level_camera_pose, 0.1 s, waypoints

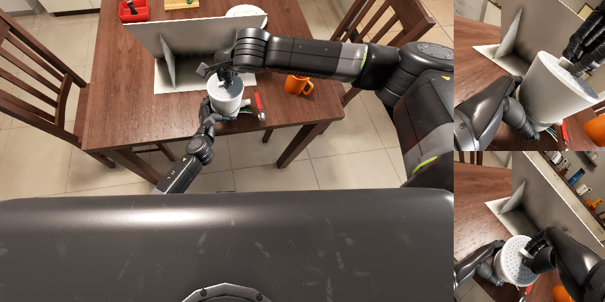R -6 491 425, 0 100 1, -41 -1 91, 9, tips 16 35 124, 21 59 125, 4 58 125, -13 54 122, -28 56 110. L -11 616 421, 70 36 62, 66 0 -75, 96, tips 3 11 121, 22 -102 123, 4 -100 125, -13 -119 114, -28 -115 94. Base. Camera 657, 0 93 37, 100 0 0
R498623356500600501459499591009t500500500i500500500m500500500r500500500l500500500 L497654355570536562566500425096t500500500i500500500m500500500r500500500l500500500 B500500500

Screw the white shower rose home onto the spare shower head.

R498625356500600500459500591000t498521492i499488496m500496498r501496498 L497654355570536562567500425082t503461504i498519502m499521499l500500499
